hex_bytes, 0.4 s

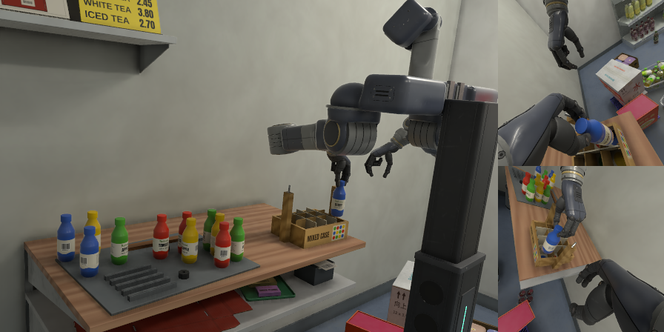R 559 315 1701, 0 100 0, -99 0 16, 38, tips 15 21 124, 24 73 125, 7 73 125, -9 40 66, -21 39 60. L 382 341 1594, 0 100 0, -62 0 -79, 23, tips 15 -28 124, 24 -66 125, 6 -65 125, -10 -43 56, -22 -42 51. Base. Camera 564, 1 19 98, 100 -8 0

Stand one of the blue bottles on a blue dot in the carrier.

8008008008008008009AF8008008008008008008008008008008008008008008007EC7FF98680281F7FFEB6800800800800800800800800800800800800800800800800800800
